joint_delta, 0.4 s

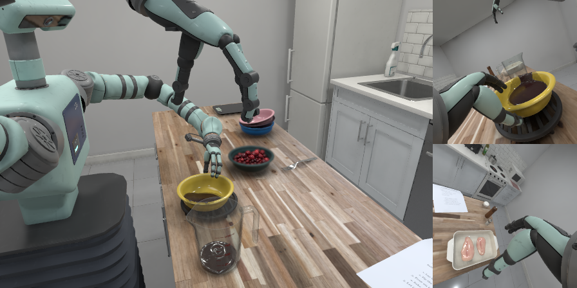R joints 32 132 -2 104 -111 109 -153, 337 -459 468, 0 0 -100, 67 -74 0, 81, tips 13 -10 103, 18 89 104, 3 90 105. L joints 69 53 -88 87 -24 50 84, 427 57 75, -31 -52 -80, -23 86 -46, 64, tips 13 -1 105, 18 -77 106, 4 -77 105. Torso joints 334. Camera 271 -773 561, 20 89 -41, 97 -23 -4

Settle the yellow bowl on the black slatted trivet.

R501500500500500500500500 L519550523524482548454504t500502500i500498500m500498500
